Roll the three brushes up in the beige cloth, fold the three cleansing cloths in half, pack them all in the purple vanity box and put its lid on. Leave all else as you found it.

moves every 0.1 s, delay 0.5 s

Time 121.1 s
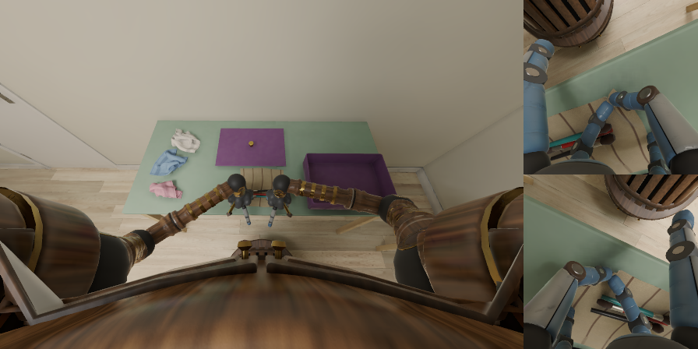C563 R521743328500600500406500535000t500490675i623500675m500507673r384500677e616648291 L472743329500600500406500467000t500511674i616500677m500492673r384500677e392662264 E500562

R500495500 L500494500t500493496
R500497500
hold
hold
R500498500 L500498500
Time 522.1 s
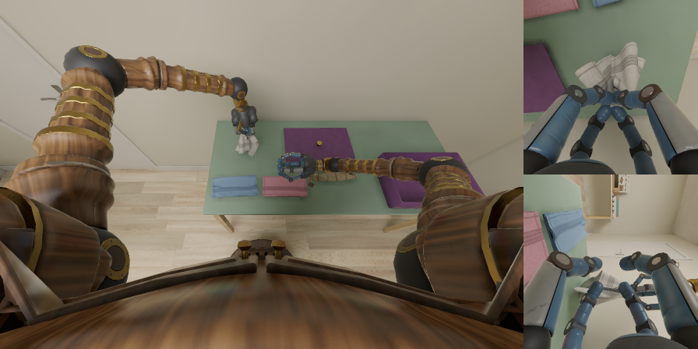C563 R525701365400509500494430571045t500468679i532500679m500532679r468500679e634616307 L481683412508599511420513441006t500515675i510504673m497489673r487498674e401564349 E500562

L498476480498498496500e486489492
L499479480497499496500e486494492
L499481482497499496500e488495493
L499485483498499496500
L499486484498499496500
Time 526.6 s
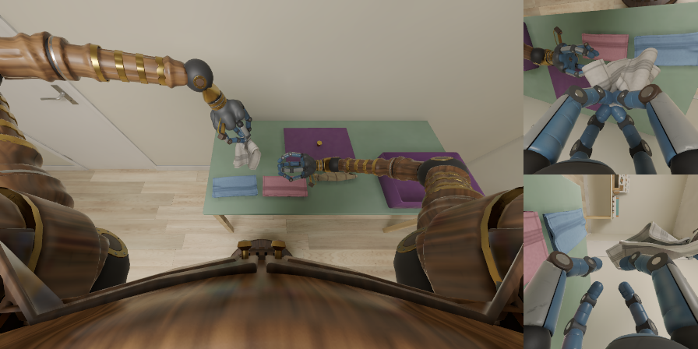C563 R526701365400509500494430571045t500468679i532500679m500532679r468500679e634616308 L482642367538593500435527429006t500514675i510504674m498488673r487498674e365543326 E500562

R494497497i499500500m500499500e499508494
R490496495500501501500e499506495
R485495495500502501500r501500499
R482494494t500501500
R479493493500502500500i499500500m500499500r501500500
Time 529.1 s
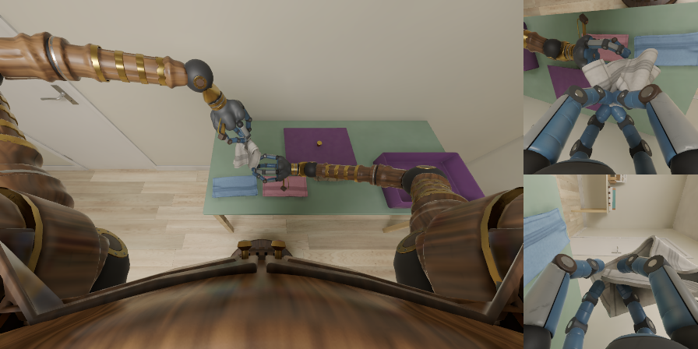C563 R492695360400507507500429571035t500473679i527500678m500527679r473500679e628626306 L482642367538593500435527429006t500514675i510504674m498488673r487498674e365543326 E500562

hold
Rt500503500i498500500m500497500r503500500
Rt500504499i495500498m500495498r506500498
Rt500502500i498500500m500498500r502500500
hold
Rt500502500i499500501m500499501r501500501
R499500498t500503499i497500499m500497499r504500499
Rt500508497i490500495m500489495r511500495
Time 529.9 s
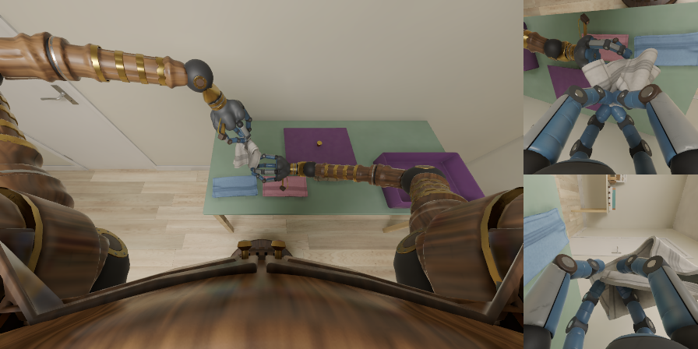C563 R491695360400507507500429571032t500474679i526500679m500526679r474500679e628626306 L482642367538593500435527429006t500514675i510504674m498488673r487498674e365543326 E500562

R499499499t500504500i496500500m500496500r503500500
R499499499t500503498i494500497m500494497r506500497
R499499499t500498502i504500503m500503503r497500503
R499499499t500500501i501500501m500501501r499500501
Rt500506498i492500497m500492497r508500496
Rt500515492i479500488m500479488r521500488
Rt500518489i474500483m500474483r526500483
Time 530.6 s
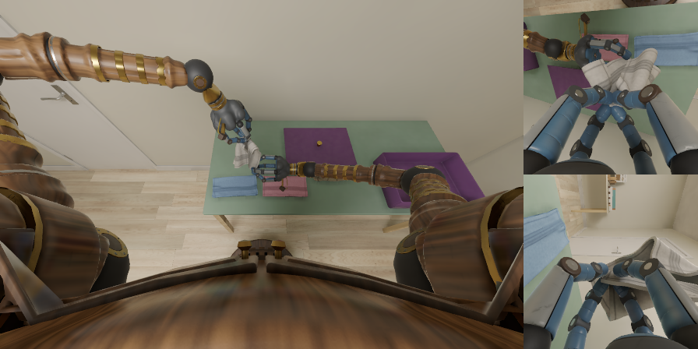C563 R491695360400507507500429571016t500482677i517500676m500517676r483500677e627626306 L482642367538593500435527429006t500514675i510504674m498488673r487498674e365543326 E500562

Rt500514491i479501486m502479486r523499485
hold
hold
hold
hold
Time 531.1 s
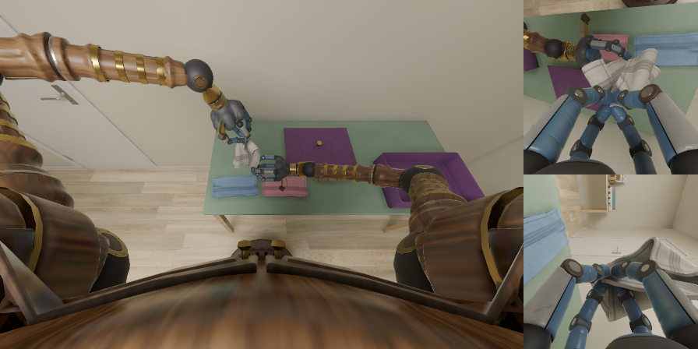C563 R490695360400507507500429571008t500486676i513499675m498513675r486501676e627626307 L482642367538593500435527429006t500514675i510504674m498488673r487498674e365543326 E500562

hold
hold
hold
hold
hold
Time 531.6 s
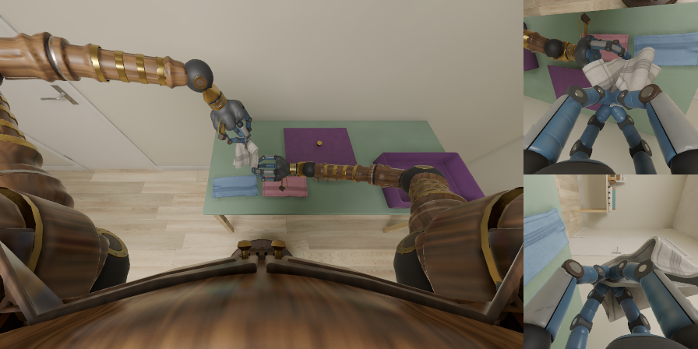C563 R490695360400507507500429571004t500487676i510497674m497510674r486502676e627626306 L482642367538593500435527429006t500514675i510504674m498488673r487498674e365543326 E500562

hold
hold
hold
hold
hold
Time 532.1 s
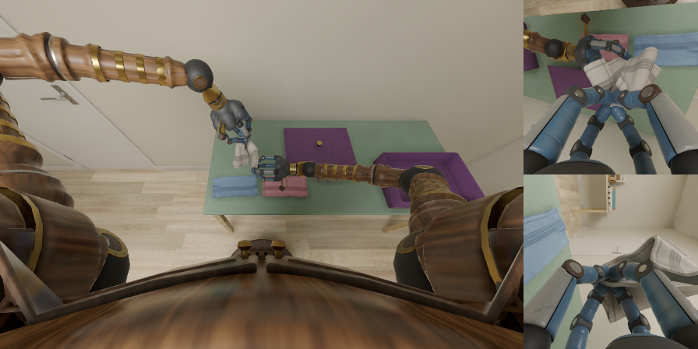C563 R490695360400507507500429571004t500487676i510497674m497510674r486502676e627626306 L482642367538593500435527429006t500514675i510504674m498488673r487498674e365543326 E500562

hold
hold
hold
hold
hold
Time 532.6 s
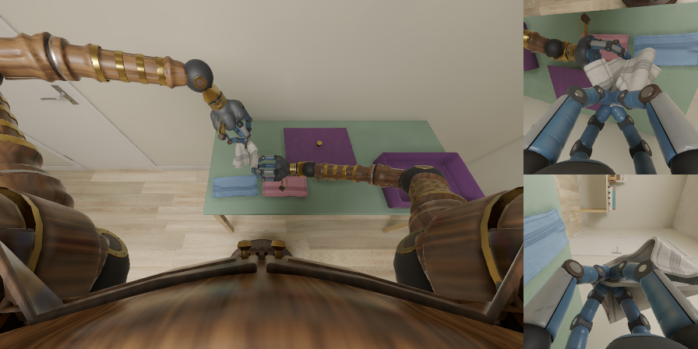C563 R490695360400507507500429571004t500487676i510497674m497510674r486502676e627626306 L482642367538593500435527429006t500514675i510504674m498488673r487498674e365543326 E500562

hold
hold
hold
R501498499501502497500 L499500499500500499500
R502497499502504493500 L497500498500500498500
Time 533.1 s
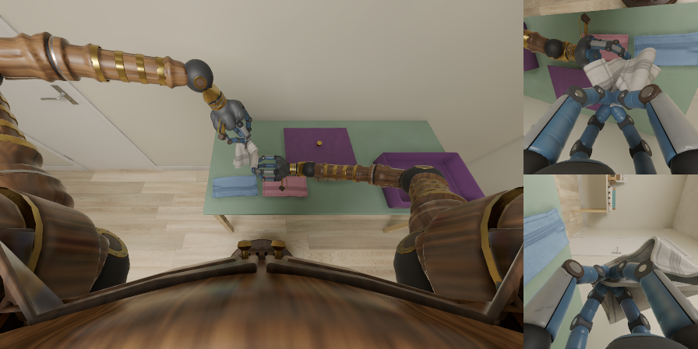C563 R490695360400507507500429571004t500487676i510497674m497510674r486502676e627626306 L482642367538593500435527429006t500514675i510504674m498488673r487498674e365543326 E500562

R503494498503506491500 L494501498500500497500
R504492498503507489500 L492501497500500496500
R507490499503508488500 L489502497500500496500e488511490
R508489500504508487500 L488503498500499496500e486510488
R508488500504508486500t500513492 L488504498500499496500e485514487
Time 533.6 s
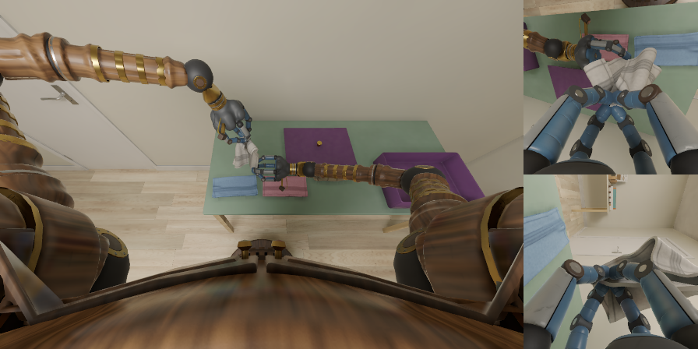C563 R490695360401508508500429570004t500487676i510497674m497510674r486502676e628626306 L482642367538592500435527429006t500514675i510504674m498488673r487498674e365544326 E500562

R508486500504509486500 L488504498500500495500e485516486
R509485499504509486500 L488505498500500495500
R509485499504509486500 L488505497500500495500
R508485499504509486500 L489505497500500495500
R508486499504509486500 L491505498500500495500
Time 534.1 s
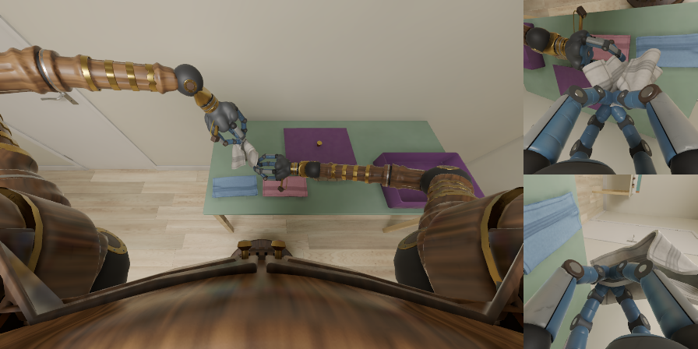C563 R493691361407528522494426566004t500487676i510497674m497510674r486502676e638618302 L477643367544590500437531429006t500514675i510504674m498488673r487498674e358548320 E500562

R508486500504509487500 L494506499500500495500
R507485500503508488500 L496506499500500495500
R506485500501503489500 L498507498500500495500
R506486500498499490500 L500507498500500494500
R506485501496498491500 L501509499501500493500
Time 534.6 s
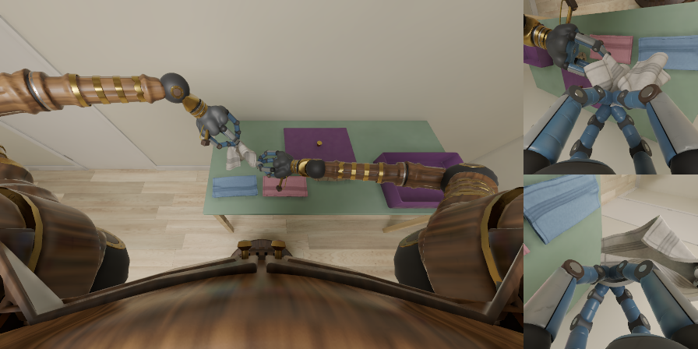C563 R499685362422548539484424563004t500487676i510497674m497510674r486502676e644611300 L471646366552585500440537429006t500514675i510504674m498488673r487498674e350557312 E500562

R505483500496498491500e491448536 L501510499501500493500e496525489
R505482500497497491500e488445534 L501511498500500492500
R506481500497497491500 L502511497500500492500
R506481500496498492500 L503512497500499492500
R506481500496498492500 L503513498500499492500
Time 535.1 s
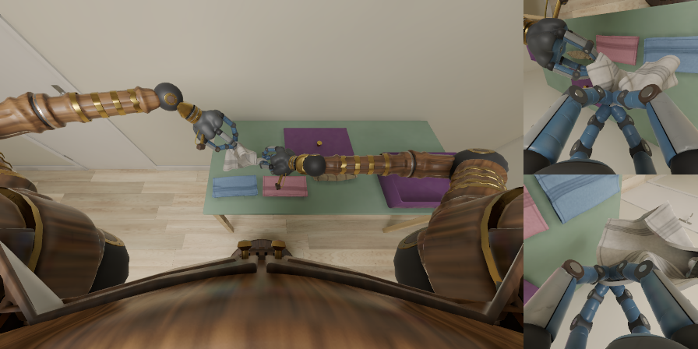C563 R503677363438563547473426562004t500487676i510497674m497510674r486502676e644601308 L470650366561579500444543429006t500514675i510504674m498488673r487498674e345568306 E500562

R506481500496497491500 L504514497500500492500
R506481500496497491500 L504513497500500493500
R505481500497497492500e475442516 L504513498500500493500e505529491
R505482499497497492500e473444512 L504513498501500492500e506530489
R505482499496498492500e472447509 L505512498501500492500
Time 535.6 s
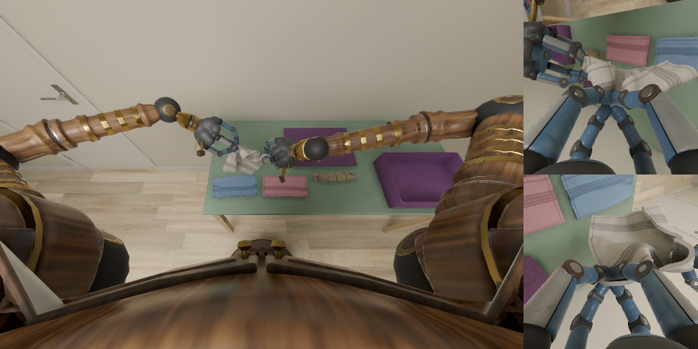C563 R507668363447575540459436565004t500487676i510497674m497510674r486501676e639573323 L471656365572570500451551429006t500514675i510504674m498488673r487498674e343584298 E500562

R505482500496498492500e477456505 L506511497500500493500
R506482500495497494500e486465499 L506511497500499493500
R507482500492497497500e494472494 L508512497500499493500
R507481500491497499500r523499485e498476492 L512512497500500493500
R508480500492496499500e500484492 L514512497500500493500
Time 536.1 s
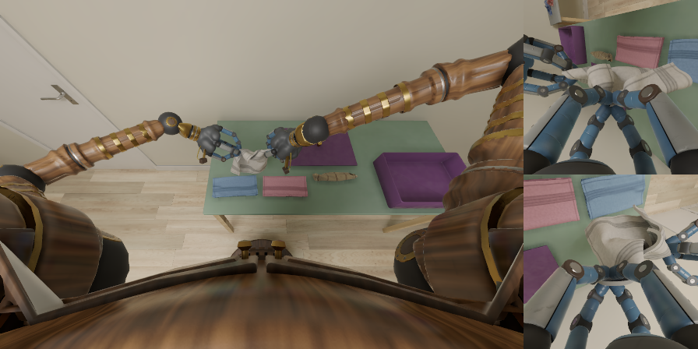C563 R511659363458585533447448567004t500487676i510497674m497510674r486501676e628543331 L473663365581558500459557429006t500514675i510504674m498488673r487498674e345601291 E500562

R507481500492496499500e508495492 L514512498500500493500
R506482500492497499500e513507494 L514511498500500493500
R505484500492497499500e512514497 L513510498501500494500
R505486500492497500500e510514498 L512508497501500494500
R504490499493498500500e507513500 L509506498500500495500
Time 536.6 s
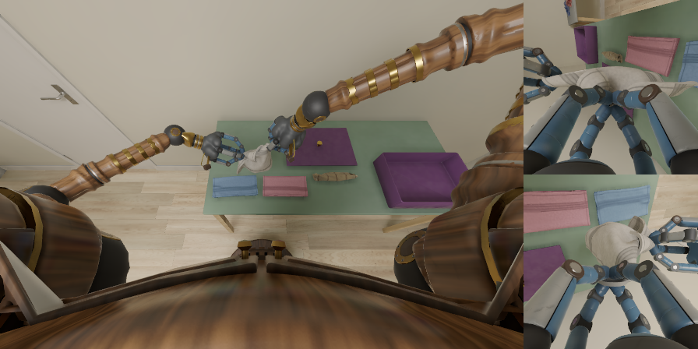C563 R514649363465591521440461569004t500487676i510497674m497510674r486501676e622525329 L477669364589546500468562429006t500514675i510504674m498488673r487498674e350616284 E500562

R502493499495498499500t500514491 L505504499500500496500
R501496499
R500499498499499500500 L501500498500500499500
hold
Lm502516490
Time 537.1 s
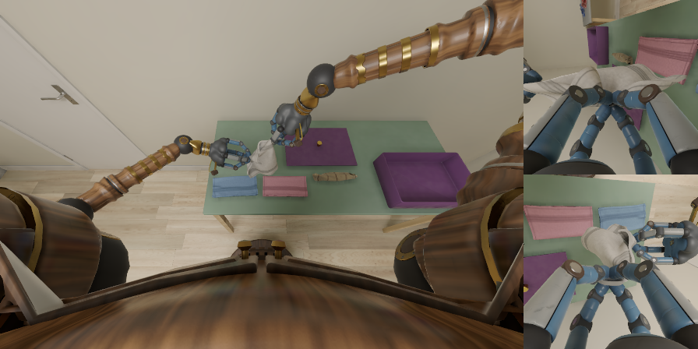C563 R516640363465594505435472570004t500487676i510497674m497510674r486501676e627526326 L484675363594535500476567429006t500514675i510504674m498488673r487498674e357630280 E500562

R501499499 L500499499t500489493i483496489m502515491r518502489
Li484496490r517502490
Lt500493496i490496494m502509495r512502494
L500500499500500499500t500502501i503496501m502497502r499502501
Lt500509503i512496504m502489505r490502504
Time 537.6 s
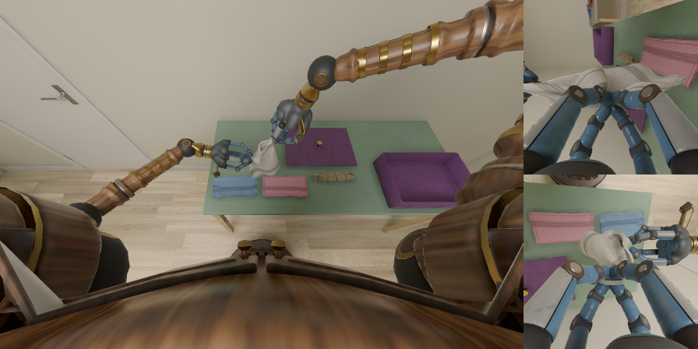C563 R517639363466594500433476570004t500487676i510497674m497510674r486501676e628528326 L486676363595531500479567429006t500514675i510504674m498488673r487498674e360634279 E500562

L499500499t500509503i513496504m502488505r489502504
Lt500511503i516497504m501485505r486502504
Lt500504501i506499502m500494502r494501502
Lt500505500i506500500m500494500r493500500
L499500499t500501500i501500500m500499500r498500500
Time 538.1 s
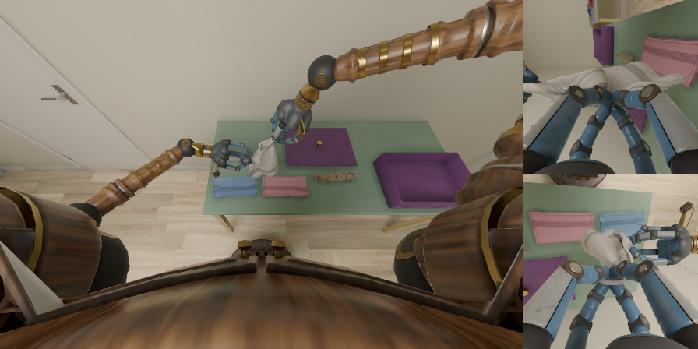C563 R517639363466594500433476570004t500487676i510497674m497510674r486501676e628528326 L485676363595530500479567429008t500515676i512504675m499487674r487498675e360634278 E500562

L499500499500500499500t500506500i506500500m500494500r494500500
L499500499t500502500i502500500m500498500r498500500
L497501498500500499500t500505500i505500500m500495500r495500500
L494503498500500497500t500501500i502500500m500498500r498500500
L491507498500500496500t500503500i504500500m500496500r496500500
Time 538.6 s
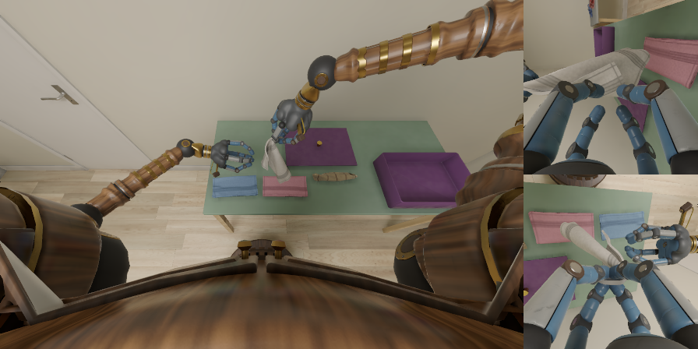C563 R517639363466594500433476570004t500487676i510497674m497510674r486501676e628528326 L485676363595530500479567429034t500527679i527500679m500473679r473500679e360634278 E500562

L489510498500500496500i502500500m500498500r498500500
L488512498500500496500t500503500i503500500m500497500r497500500
L488513497500500496500
L490514497500500496500t500502500i502500500m500498500r498500500
L493514498500500496500i501500500m500499500r499500500e509510499
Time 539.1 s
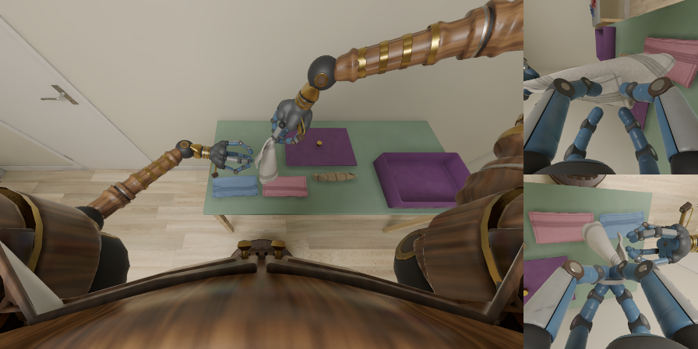C563 R517639363466594500433476570004t500487676i510497674m497510674r486501676e628528326 L483677363596527500481568429045t500533679i533500679m500468679r468500679e361637276 E500562

L496515498500500496500e510509502
L497517498500500496500t500499499i499500499m500502499r501500499
L498519498500500497500t500499500i498500500m500501500r501500500
L499520498500500497500t500498500i498500500m500502500r502500500
L499519499501500496500t500497499i495500499m500505499r504500499
